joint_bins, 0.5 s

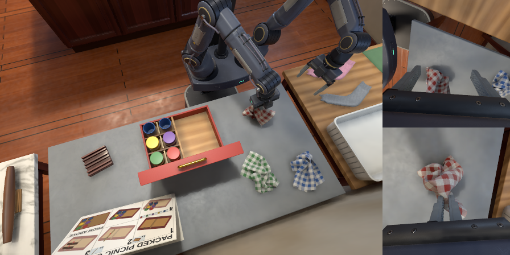R joints -48 33 -27 92 11 60 17, 443 11 930, 0 25 -97, -4 97 25, 9. L joints 8 10 12 95 -10 77 -68, 420 225 990, 0 -21 -98, 96 26 -5, 100. Torso joints 410. Base. Camera 759 -421 1730, -37 10 -93, 29 96 -2

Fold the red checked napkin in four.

156 119 134 153 142 104 93 13 128 128 128 128 128 128 128 233 128 128 128 128
